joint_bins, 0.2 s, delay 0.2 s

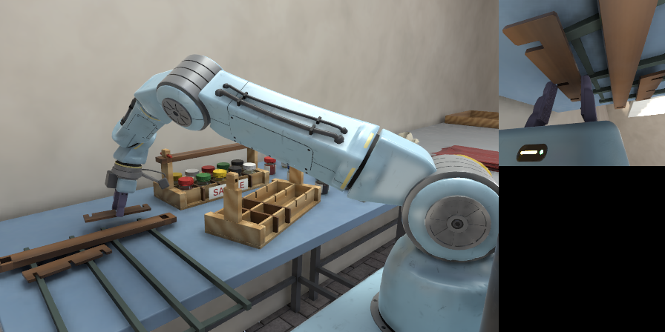R joints -27 67 -38 60 -103 -77 106, 730 176 47, 5 26 -97, -98 19 0, 39. Torso joints 519. Base. Camera -94 486 383, 72 -64 -26, -67 -75 0

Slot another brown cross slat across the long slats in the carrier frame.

114 107 130 174 124 148 98 0 128 128 128 128
